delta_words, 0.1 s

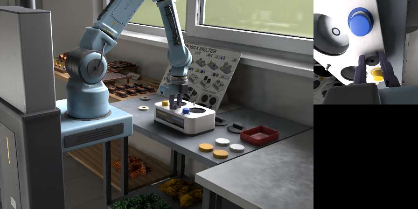R 93 459 1498, 0 100 1, -83 0 -55, 24. Base. Camera 556, 1 29 96, 100 -2 0

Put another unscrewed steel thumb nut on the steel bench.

R left 6 up 1 away 5 ccw 30 close 8
